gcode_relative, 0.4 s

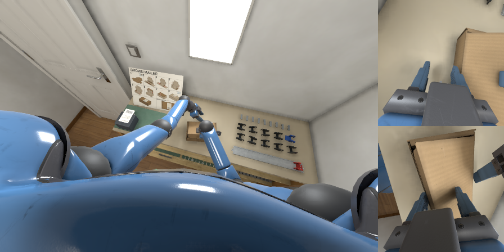R 460 -29 945, 28 3 -96, 96 9 28, 65. L 607 -10 913, 4 -58 -82, -100 -10 2, 50. Base. Head 9 63. Camera 93 10 1751, 45 7 -89, 15 -99 0

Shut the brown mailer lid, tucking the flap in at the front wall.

T1 G91 G1 X-12.1 Y-1.4 Z-7.7 A-0.3 B1.9 C0.0 S64.4
T2 G91 G1 X-2.2 Y16.7 Z34.1 A0.3 B-1.9 C2.2 S45.1
